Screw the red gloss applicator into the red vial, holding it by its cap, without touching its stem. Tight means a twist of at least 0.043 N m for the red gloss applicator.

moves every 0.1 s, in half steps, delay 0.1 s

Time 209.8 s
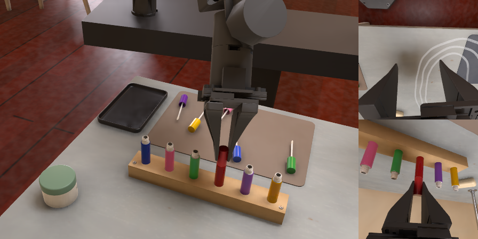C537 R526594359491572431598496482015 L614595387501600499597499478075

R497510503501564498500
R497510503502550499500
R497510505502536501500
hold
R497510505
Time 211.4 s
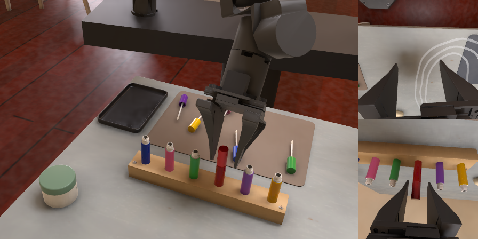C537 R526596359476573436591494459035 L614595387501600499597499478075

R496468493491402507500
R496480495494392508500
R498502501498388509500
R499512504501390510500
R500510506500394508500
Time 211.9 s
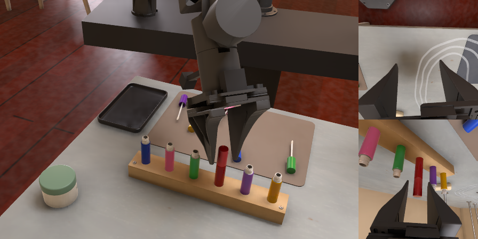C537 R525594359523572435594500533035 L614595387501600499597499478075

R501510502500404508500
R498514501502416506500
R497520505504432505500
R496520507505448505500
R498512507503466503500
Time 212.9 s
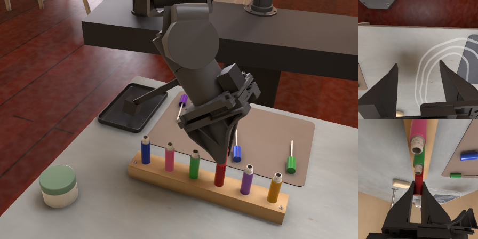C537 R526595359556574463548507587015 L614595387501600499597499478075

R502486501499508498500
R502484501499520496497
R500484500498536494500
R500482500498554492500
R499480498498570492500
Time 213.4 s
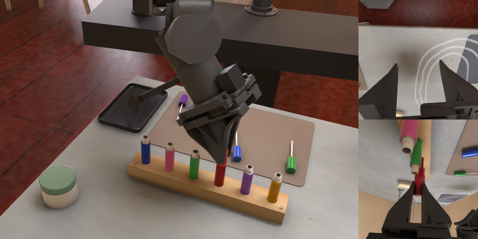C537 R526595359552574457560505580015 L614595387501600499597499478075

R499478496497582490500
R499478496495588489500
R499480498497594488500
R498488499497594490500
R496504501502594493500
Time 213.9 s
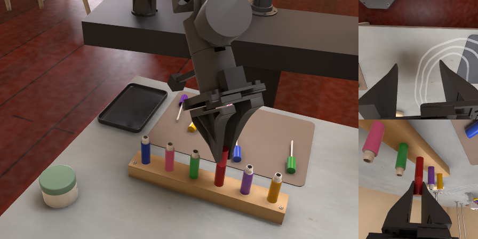C537 R526594359522572434595500531015 L614595387501600499597499478075

R496510501502592493500
R496510501503590495500
R496510501503584495500
R497510503501574498500
R497510503501560498500
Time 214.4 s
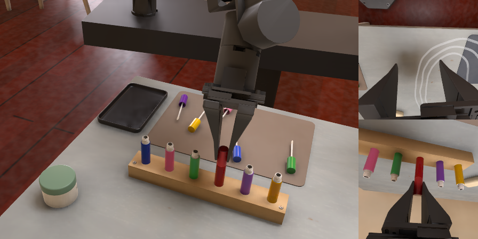C537 R526594359482573434594494467015 L614595387501600499597499478075

R494510502500548500500
R494510502500532500500
R497508503501520502500
R497508503
hold
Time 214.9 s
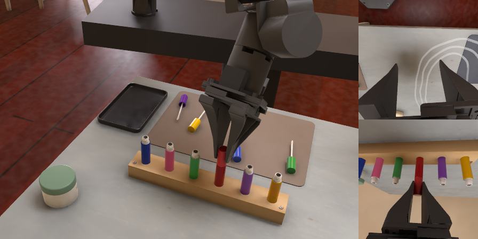C537 R526594359467573440583492444015 L614595387501600499597499478075

hold
R497508503503502503519
hold
hold
hold
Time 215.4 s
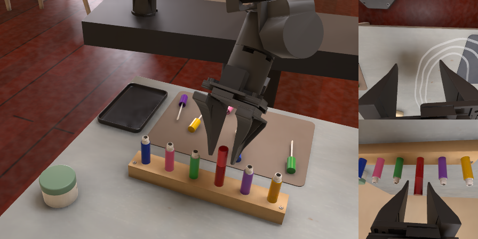C537 R525594359466573441583493444034 L614595387501600499597499478075

R498502499499494502500
R497490497496478501500
R499484498496456501500
R500476500495436504500
R497470497493422504500
R496468493491408507500
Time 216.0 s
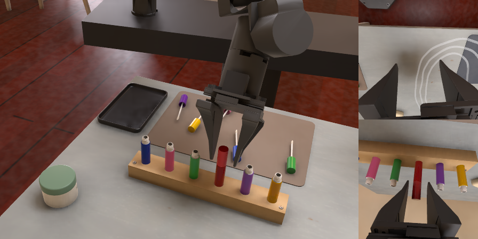C537 R526595359478573435593495463034 L614595387501600499597499478075

R498470492491400507500
R501472496494396508500
R501488502496402509500
R500510506500412508500
R499516504502428506500
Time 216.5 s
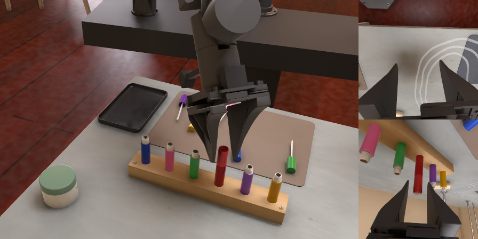C537 R525593359523572434594500533034 L614595387501600499597499478075

R499514498501446504500
R499506496501466502500
R502496499498488501500
R502492501498500501478
hold
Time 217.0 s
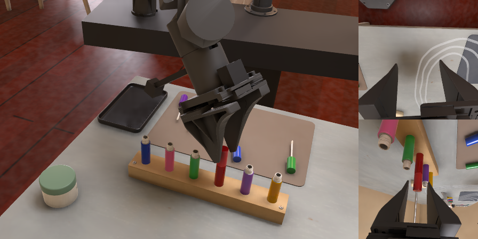C537 R526593359543572445576504565034 L614595387501600499597499478075

hold
hold
R501492502499508498500
R501492502499518498500
R498492501499536496500
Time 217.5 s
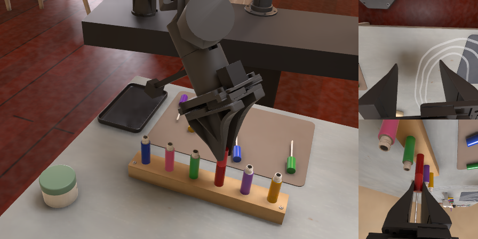C537 R526593359542572444577504564015 L614595387501600499597499478075

R498492501498552494500
R498492501500566492500
R498492501500578492500
R498500501502584491500
R497516505505586495500
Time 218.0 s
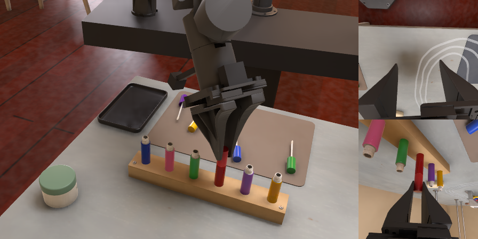C537 R526592359523571433595500532015 L614595387501600499597499478075

R498522507507580494500
R498522507507570496500
R498522507505558496500
R500522506506544498500
R500522506506530498500
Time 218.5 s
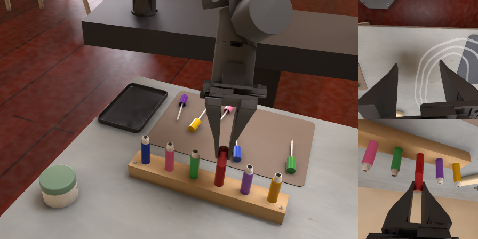C537 R526593358488571431598495479015 L614595387501600499597499478075

hold
hold
R500520508504504501520
hold
hold
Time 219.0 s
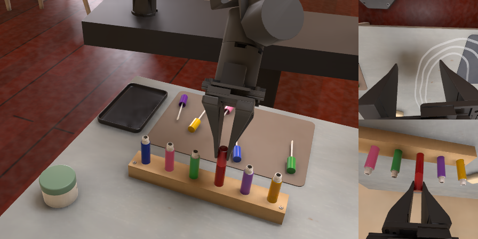C537 R525592358481571432594494467021 L614595387501600499597499478075

hold
R501516510
R503488518503500503500
R504456528501498502511
R503426547
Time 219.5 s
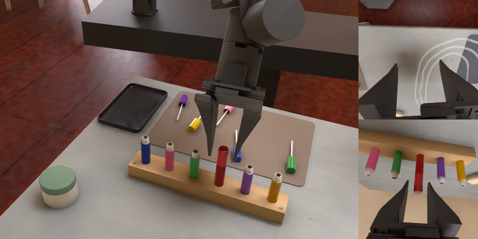C537 R526592359481572433594494467035 L614595387501600499597499478075

R499406563
R492402569493500498500
R486412568491500496500
R484438563
R487462549
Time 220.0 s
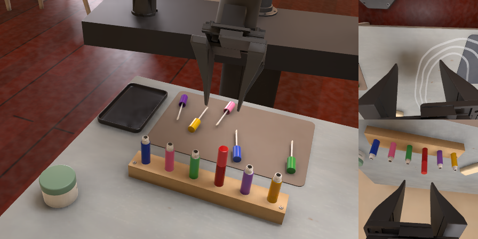C537 R525577372482571432595493469046 L614595387501600499597499478075

R492480531
hold
hold
hold
R502484501
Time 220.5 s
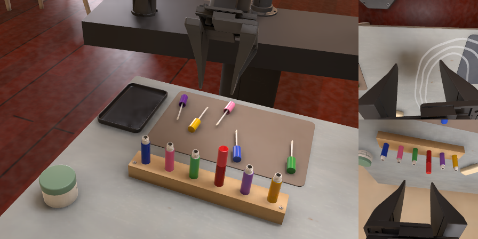C537 R523575377482572432595494468046 L614595387501600499597499478075

hold
hold
hold
hold
hold
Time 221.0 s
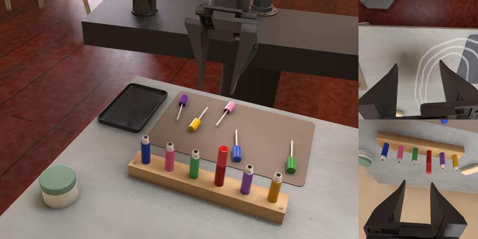C537 R523575377482572432595494468046 L614595387501600499597499478075

done
